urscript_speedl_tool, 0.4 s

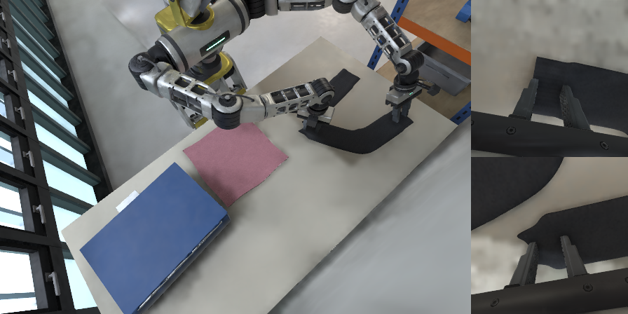R 187 869 512, 0 100 0, 92 -1 -40, 33. L 505 866 541, 20 93 -32, -84 0 -54, 33. Base. Camera 883, -10 90 42, 99 11 0

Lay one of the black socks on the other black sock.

speedl(in_tool([0.000, 0.000, 0.009, 0.00, 0.00, 0.00]), a=5) # right
rq_move(184) # right
speedl(in_tool([-0.002, 0.001, 0.007, 0.00, 0.01, 0.00]), a=5) # left
rq_move(186) # left
set_base([0.000, 0.000, 0.000])
